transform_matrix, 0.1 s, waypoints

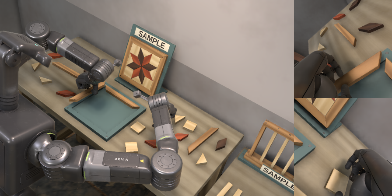R 577 -256 31, -1 4 -100, 99 17 0, 33, tips 15 14 109, 16 80 111, 6 44 74, -10 40 66, -21 39 59. L 480 70 52, 3 1 -100, -7 -100 -1, 10, tips 18 -29 107, 18 -63 108, 6 -45 63, -10 -43 56, -22 -42 51. Base. Camera -311 -770 1074, 62 41 -67, 63 -77 10
right matrix: -0.171 0.985 -0.010 0.577 0.985 0.171 0.036 -0.256 0.038 -0.004 -0.999 0.031; gripper: 0.033; thumb: 0.015 0.014 0.109; index: 0.016 0.080 0.111; middle: 0.006 0.044 0.074; ring: -0.010 0.040 0.066; little: -0.021 0.039 0.059
left matrix: 0.997 -0.066 0.033 0.480 -0.066 -0.998 0.008 0.070 0.032 -0.011 -0.999 0.052; gripper: 0.010; thumb: 0.018 -0.029 0.107; index: 0.018 -0.063 0.108; middle: 0.006 -0.045 0.063; ring: -0.010 -0.043 0.056; little: -0.022 -0.042 0.051
base: 0.000 0.000 0.000

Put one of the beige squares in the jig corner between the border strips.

right matrix: -0.161 0.987 -0.004 0.577 0.986 0.161 0.037 -0.255 0.037 0.002 -0.999 0.031; middle: 0.006 0.043 0.074; ring: -0.010 0.041 0.066
left matrix: 0.999 -0.003 0.040 0.480 -0.003 -1.000 0.001 0.060 0.040 -0.001 -0.999 0.046; gripper: 0.000; thumb: 0.017 -0.035 0.104; index: 0.019 -0.055 0.104; middle: 0.006 -0.044 0.063; little: -0.021 -0.041 0.052
